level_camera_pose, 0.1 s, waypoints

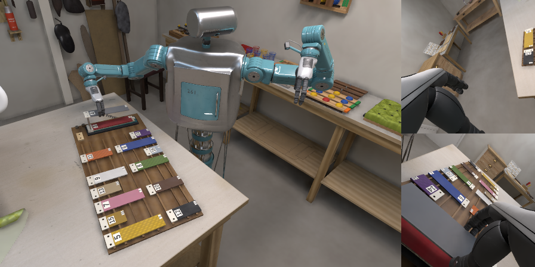R -495 814 1276, 0 100 0, 48 0 -88, 52, tips 15 12 125, 22 79 126, 4 79 125. L 397 487 951, 0 100 0, 22 0 98, 96, tips 15 12 123, 21 -106 124, 4 -106 125. Base. Camera 937, 3 59 81, 100 -5 0
R376704569500600500548500412052t500500500i500500500m500500500 L599622488500600500522500598096t500500500i500500500m500500500 B500500500

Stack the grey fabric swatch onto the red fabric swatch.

R376703569501600500549500413038t502528495i499482497m500490498
